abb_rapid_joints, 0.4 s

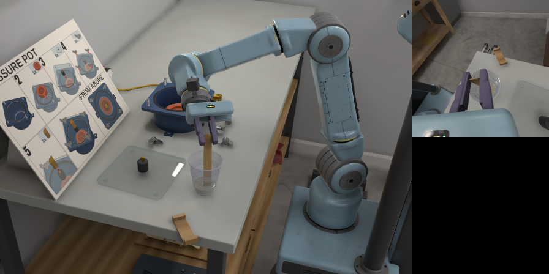R joints -29 11 -8 101 31 107 32, 374 315 142, -44 79 -43, 87 49 1, 17. Torso joints 255. Camera 132 1173 732, 22 -81 -55, -96 -29 3
MoveAbsJ [-29.4,11.1,-8.4,100.6,31.0,107.1,32.3], vmax, fine, tool0;
g_MoveTo 16.9;
Set_torso [255.4];

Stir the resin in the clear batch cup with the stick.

MoveAbsJ [-30.0,12.7,-8.0,98.6,31.8,106.1,33.6], vmax, fine, tool0;
g_MoveTo 0.5;
